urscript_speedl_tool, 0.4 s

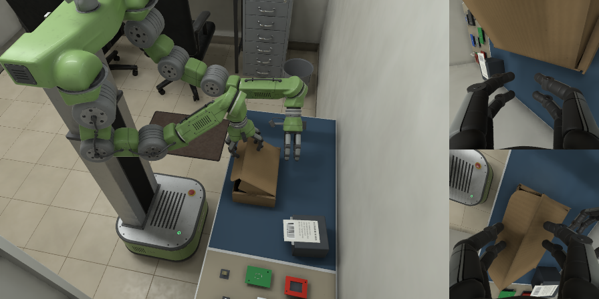R 39 946 749, 18 98 4, 96 -18 23, 65, tips 19 -41 146, 18 40 146, -18 40 147, -18 -41 147. L 209 990 739, -5 71 -70, 9 70 71, 31, tips 18 24 146, 18 -24 147, -18 -24 147, -18 23 146. Base. Camera 1091, -4 79 62, 100 5 0

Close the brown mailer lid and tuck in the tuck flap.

speedl(in_tool([0.000, 0.000, 0.000, 0.00, 0.00, 0.00]), a=5) # right
rq_move(124) # right
set_thumb([0.000, 0.000, 0.000]) # right
set_index([0.000, 0.000, 0.000]) # right
set_middle([0.000, 0.000, 0.000]) # right
set_ring([0.000, 0.000, 0.000]) # right
speedl(in_tool([0.027, -0.038, 0.113, 0.01, -0.01, 0.44]), a=5) # left
rq_move(191) # left
set_thumb([0.000, 0.000, 0.000]) # left
set_index([0.000, 0.000, 0.000]) # left
set_middle([0.000, 0.000, 0.000]) # left
set_ring([0.000, 0.000, 0.000]) # left
set_base([0.000, 0.000, 0.000])
